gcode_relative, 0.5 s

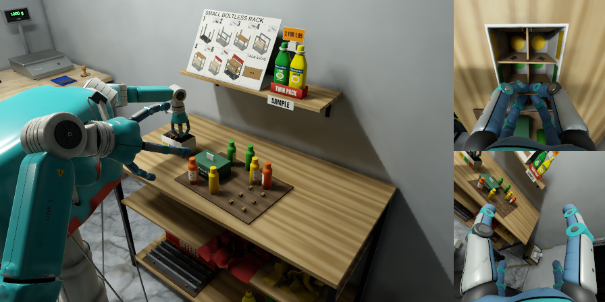R 373 -32 560, 31 83 -46, 94 -33 4, 126, tips 0 -73 123, 72 0 123, 0 72 123, -72 0 123. L 43 778 92, 2 0 -100, -37 93 -1, 7, tips 0 10 122, 9 0 122, 0 -11 121, -10 0 122. Base. Camera 675 -564 905, -25 81 -52, 96 28 -1

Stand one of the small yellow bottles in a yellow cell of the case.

T2 G91 G1 X26.7 Y-30.1 Z55.5 A2.5 B-1.2 C0.0 S38.8
T2 M100 (thumb) 0.0 15.6 1.3
T2 M100 (index) 14.9 0.0 1.1
T2 M100 (middle) 0.0 -14.1 1.0
T2 M100 (ring) -15.1 0.0 1.2
